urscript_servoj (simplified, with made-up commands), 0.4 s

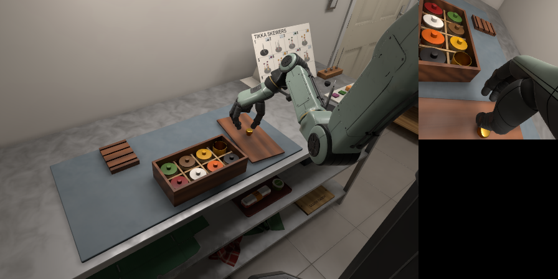R joints 65 12 92 37 -96 -76, 387 -363 103, 0 0 -100, 96 29 0, 34, tips 19 30 149, 31 83 150, 8 83 150, -13 49 79. Torso joints 825. Base. Camera 255 468 704, 24 -73 -64, -93 -35 5
servoj([1.1347, 0.2075, 1.5974, 0.6446, -1.6778, -1.3197])
rq_move(180)
set_thumb([0.019, 0.030, 0.149])
set_index([0.031, 0.083, 0.150])
set_middle([0.008, 0.083, 0.150])
set_ring([-0.013, 0.049, 0.079])
set_torso([0.825])
set_base([0.000, 0.000, 0.0000])

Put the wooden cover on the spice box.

servoj([1.1827, 0.2835, 1.4399, 0.6450, -1.6359, -1.4008])
rq_move(179)
set_thumb([0.019, 0.029, 0.149])
set_index([0.031, 0.083, 0.151])
set_middle([0.008, 0.082, 0.150])
set_ring([-0.013, 0.048, 0.080])
set_base([0.000, 0.000, 0.0003])
